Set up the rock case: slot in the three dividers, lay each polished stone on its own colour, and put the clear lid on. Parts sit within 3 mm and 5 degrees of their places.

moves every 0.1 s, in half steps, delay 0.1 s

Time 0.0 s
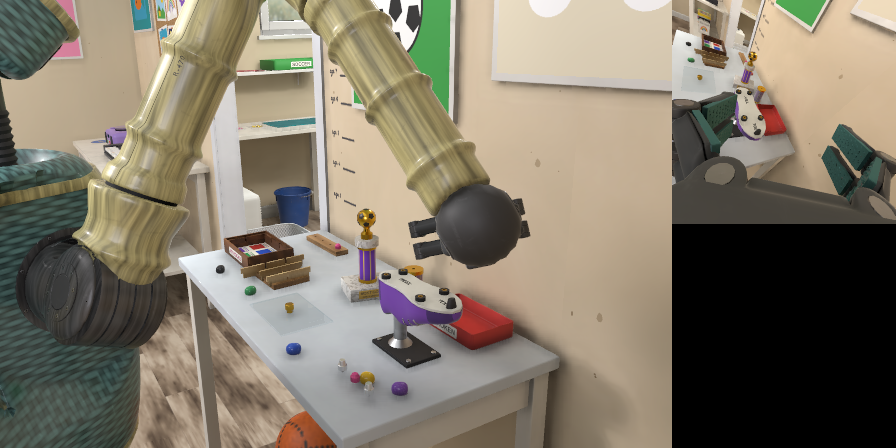C517 R542568456515532594597479492112e474466466

hold
R500496500
R500490500e500490500
R498482501e500482500
R498474501e502472499
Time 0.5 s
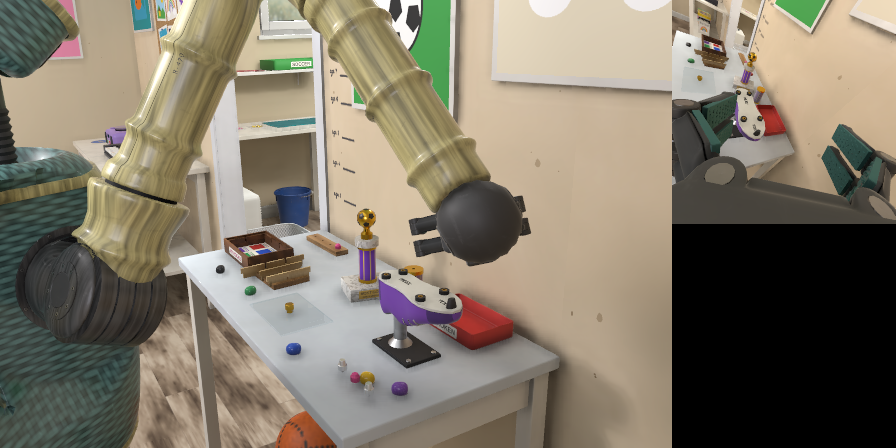C517 R542566456515532594597479492112e473465466

R498466501e502464499
R500456500e500458500
R500450500e494456501
R498450501e492456501
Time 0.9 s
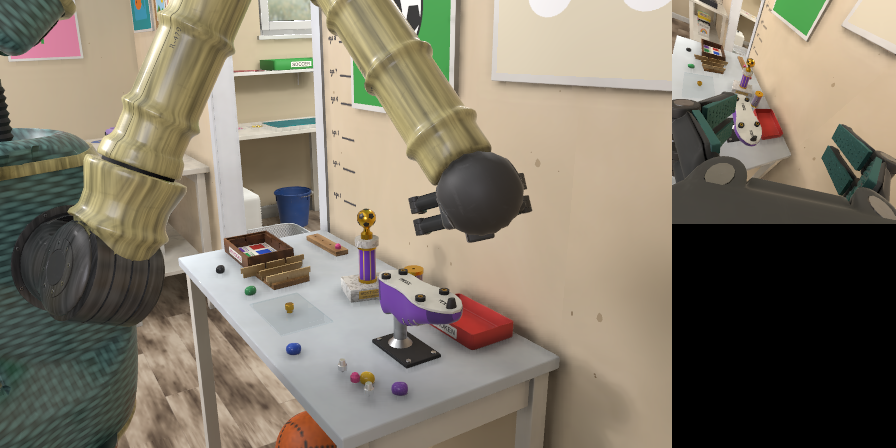C517 R542558456515532594597479492112e473458466

R498454501e496458502
R498458501e500458500
R501460502e502458499
R500458500e502458499
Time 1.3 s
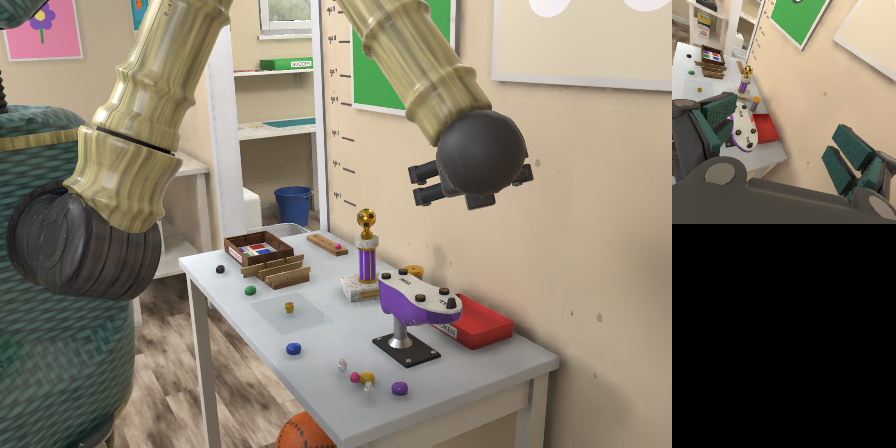C517 R542548456515532594597479492112e472448466

R498456501e500458500
R498456501e498458501
R498460501e500460500
R500460500e500460500
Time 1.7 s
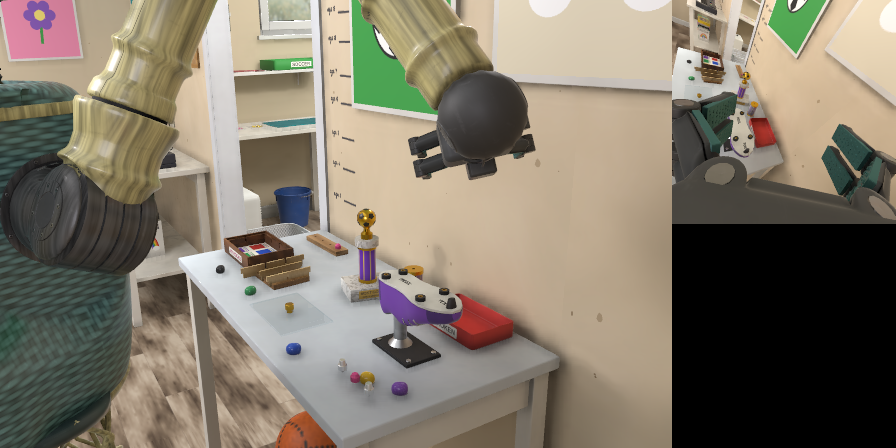C517 R542538456515532594597479492112e472439466

R500460500e500460500
R498462501e502460499
R498460501e500460500
R500460500e500460500
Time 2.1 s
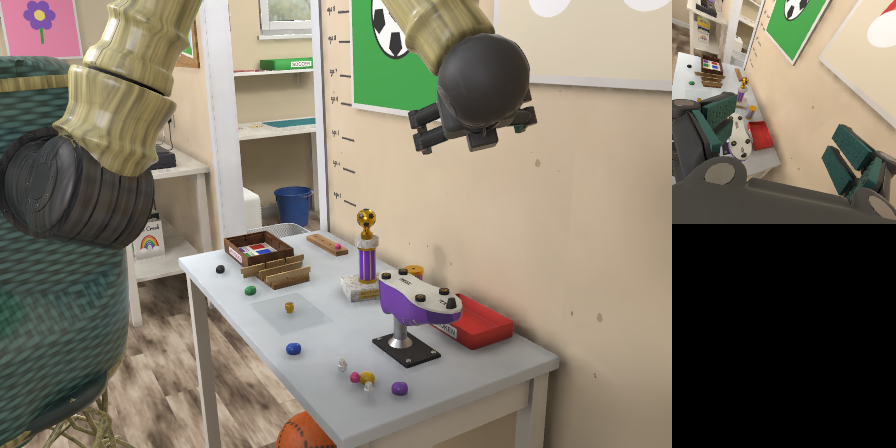C517 R542529456515532594597479492112e472430466

R500458500e500460500
R498458501e500458500
R498458501e500458500
R498460501e502460499
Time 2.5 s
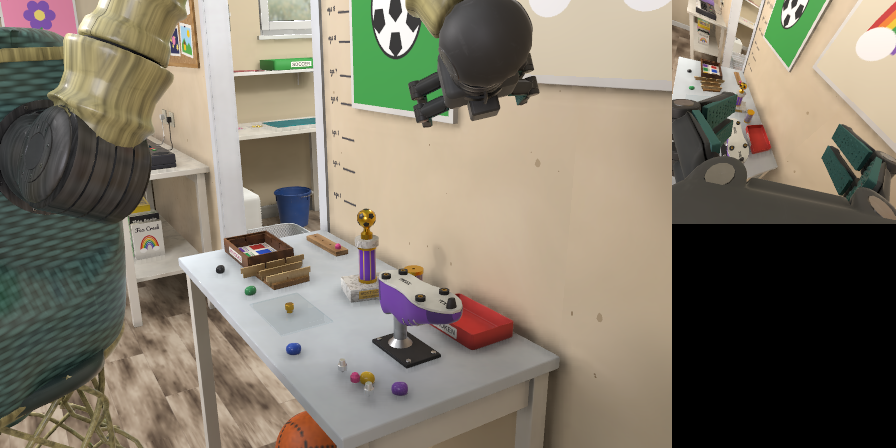C517 R542520456515532594597479492112e472421466

R501458502e500460500
R501458502e500460500
R498460501e500460500
R498462501e502460499
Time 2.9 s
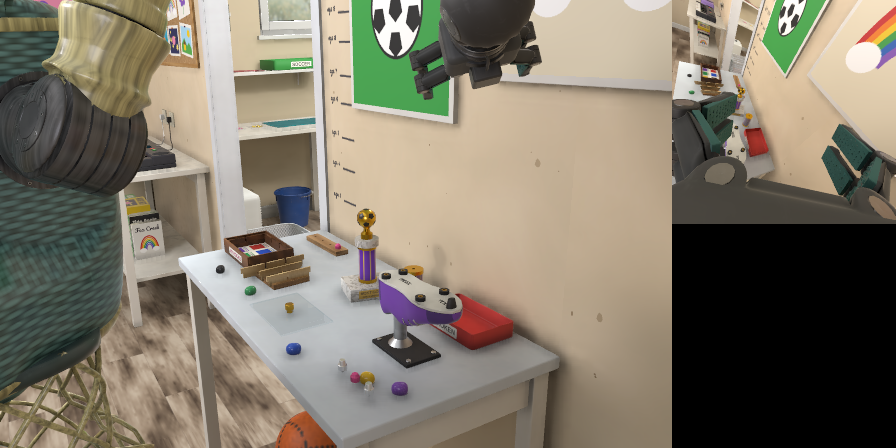C517 R542511456515532594597479492112e472412466

R500460500e500460500
R500460500e500462500
R498466501e504464500
R498476501e511468500
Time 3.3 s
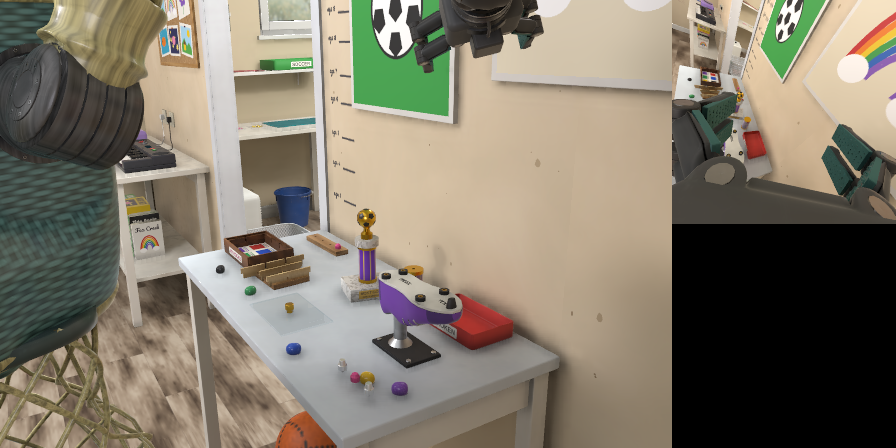C517 R542503456515532594597478492112e472403466

R498486501e508480499
hold
hold
hold
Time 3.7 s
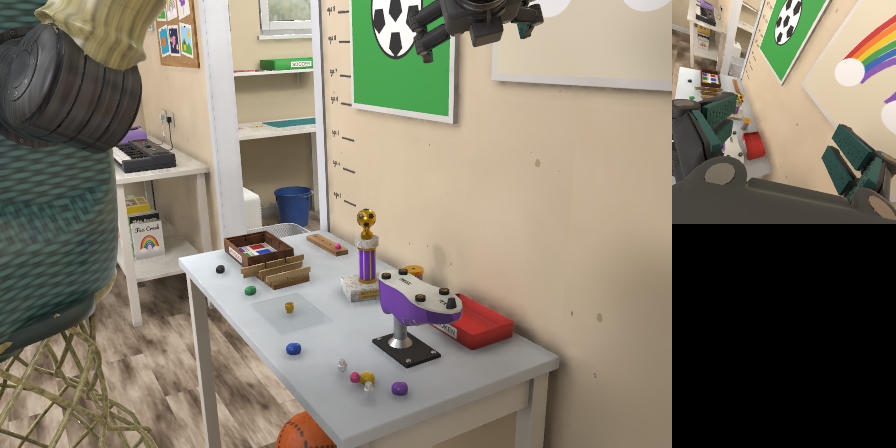C517 R542501456515532594597479492112e474399466

hold
hold
B499500502
B493500512
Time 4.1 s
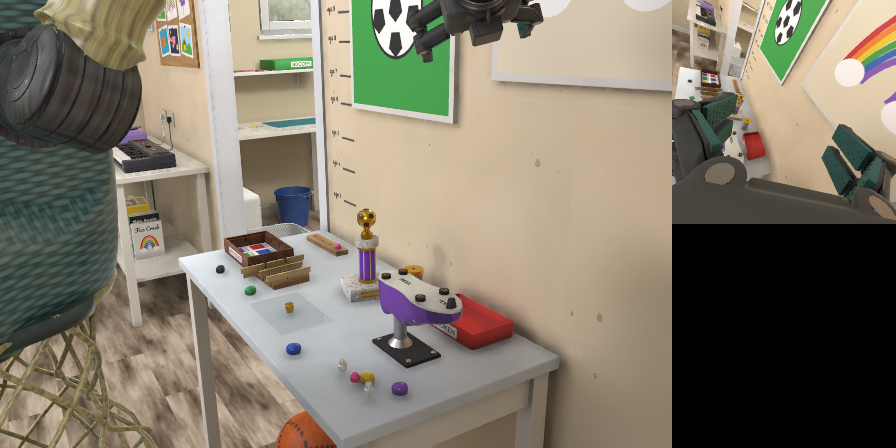C517 R542500456515532594597479492112e474399466

B482500530
R496496502 B472499546
B466498556
R470488502 B466498556
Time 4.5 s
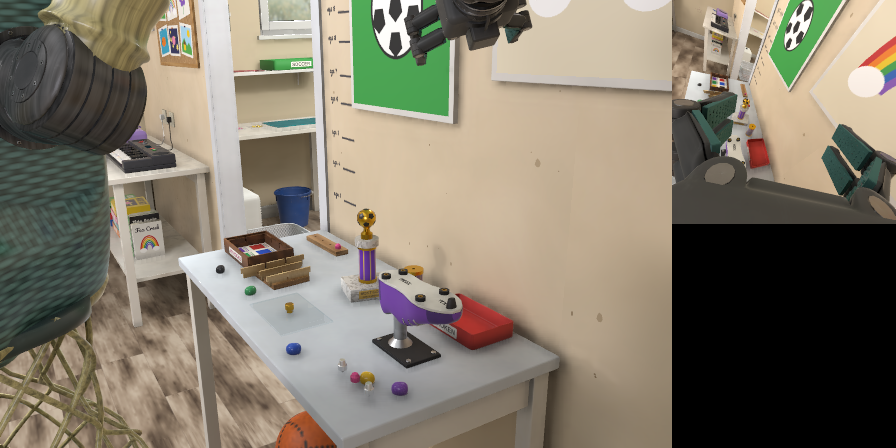C517 R539502468505532595598480502112e467398470

B471499546
B480499532
R501504517 B492500515
R506504499
